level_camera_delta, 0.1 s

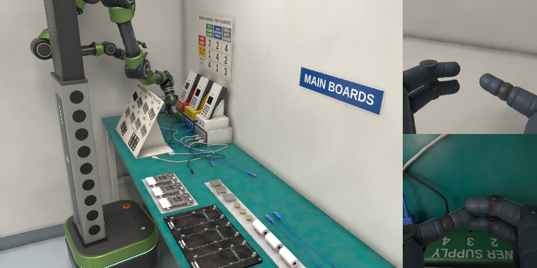R -175 717 2015, 2 100 1, -53 0 85, 0, tips 0 -5 128, 12 4 129, -12 3 130. L -323 346 2176, 82 -19 54, 16 98 11, 21, tips 0 19 129, 12 -19 130, -12 -18 131. Base. Camera 1557, 0 38 93, 100 0 0

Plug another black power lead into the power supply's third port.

R510519508500504500500t500502499i500499499m500498499 L500500500500500500501t500500499i500500500m500499500
